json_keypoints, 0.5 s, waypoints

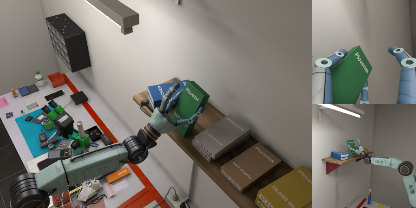R 628 -257 1664, 75 -29 59, -60 -68 42, 111, tips 0 -54 150, 62 36 147, -54 34 148. Camera 4 -614 2267, 59 46 -67, 61 -79 0
{"arm": {"points": [537.5, -222.1, 1593.5, 666.8, -212.7, 1636.9, 588.6, -302.0, 1692.0], "thumb": [0.0, -54.5, 150.0], "index": [62.4, 36.0, 146.7], "middle": [-54.2, 33.6, 148.4]}}

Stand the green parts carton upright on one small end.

{"arm": {"points": [544.6, -227.1, 1572.3, 654.0, -214.4, 1647.4, 575.2, -290.8, 1685.3], "thumb": [0.0, -49.8, 149.8], "index": [61.9, 36.0, 147.4], "middle": [-49.9, 29.0, 149.0]}}
